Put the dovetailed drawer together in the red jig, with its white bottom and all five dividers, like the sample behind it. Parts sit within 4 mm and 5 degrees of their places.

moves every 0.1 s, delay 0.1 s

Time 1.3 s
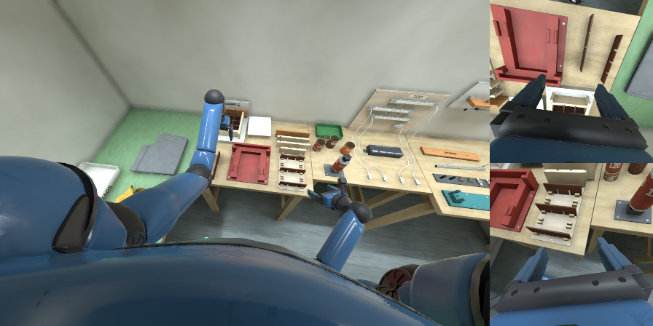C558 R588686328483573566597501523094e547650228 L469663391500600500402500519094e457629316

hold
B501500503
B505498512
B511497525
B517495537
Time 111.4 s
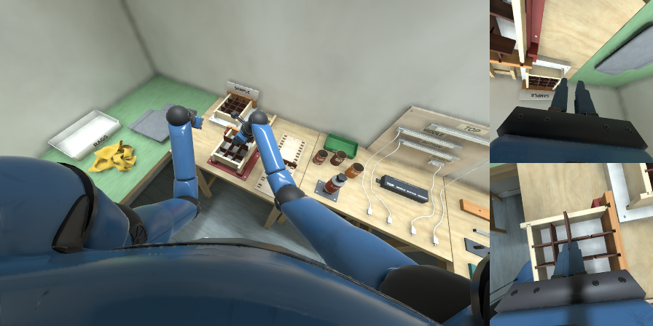C558 R486663384456587524548500588004e535628295 L441641395497576564403481518018e446644293

R499504500499500498500
R499504500
R500505500
R501505500
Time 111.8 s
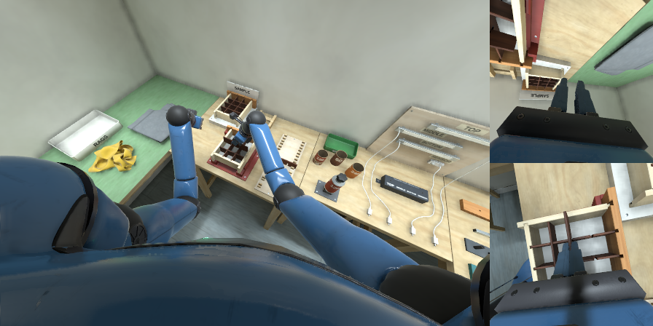C558 R485666384459588522548500588004e534627296 L441641395497576564403481518018e446644293

R501505500
R500505500
R500505500
R500505500
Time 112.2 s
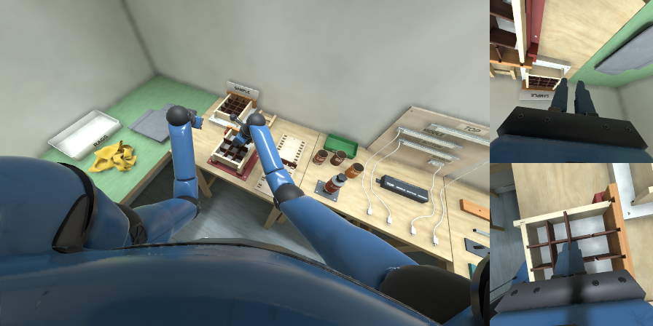C558 R485668384459588522548500588004e535627296 L441641395497576564403481518018e446644293

R500504500
R500504499
R500504499
R500505500
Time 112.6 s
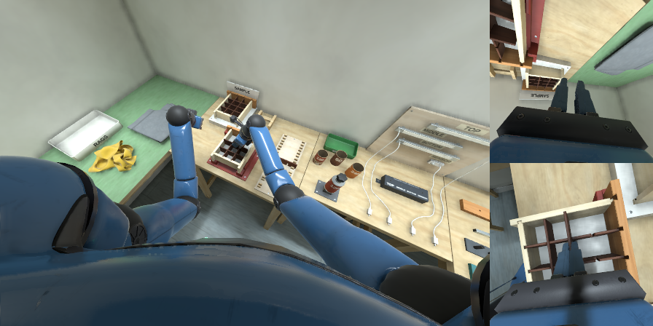C558 R485670384459588522548500588004e535627295 L441641395497576564403481518018e446644293

R500505500
R500505500
R500504500
R500504500
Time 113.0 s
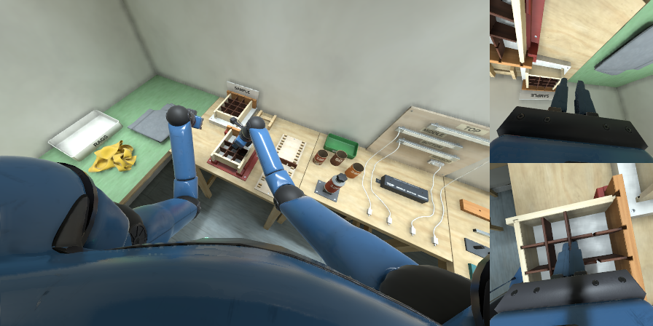C558 R485673384459588522548500588004e535627295 L441641395497576564403481518018e446644293

R500504499
hold
hold
hold
R500500500500500500514
